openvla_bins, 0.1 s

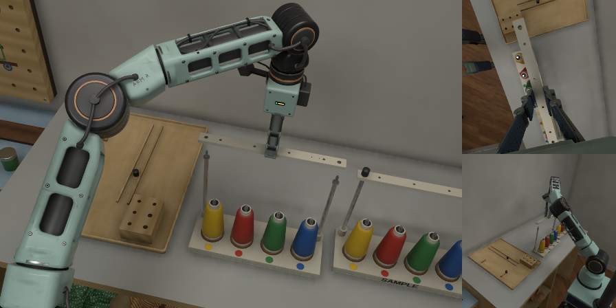R 89 -21 1029, -7 69 72, 20 -70 69, 23. Base. Camera 1028, 6 -69 -72

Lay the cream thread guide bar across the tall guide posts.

128 134 131 128 128 128 0 128 128 128
